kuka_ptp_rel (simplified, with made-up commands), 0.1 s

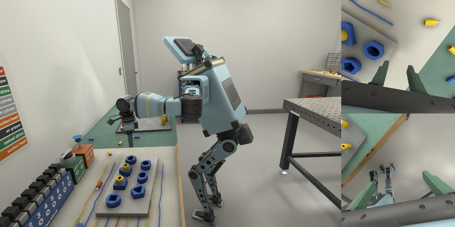R joints 160 66 -85 123 -48 115 -113, 307 -303 331, 0 0 -100, 0 -100 0, 110. L joints 115 119 -87 109 -89 91 35, 226 642 85, 0 0 -100, 71 -71 0, 43. Torso joints 400. Base. Camera -381 1263 528, 48 -81 -33, -87 -49 -4

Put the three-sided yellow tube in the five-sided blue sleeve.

R: PTP_REL {A1 0.39, A2 -0.19, A3 0.22, A4 -0.35, A5 0.28, A6 0.31, A7 0.07}
L: PTP_REL {A1 -0.66, A2 -1.94, A3 1.17, A4 4.09, A5 0.50, A6 0.03, A7 4.35}
SET_torso({t1 -2.5})
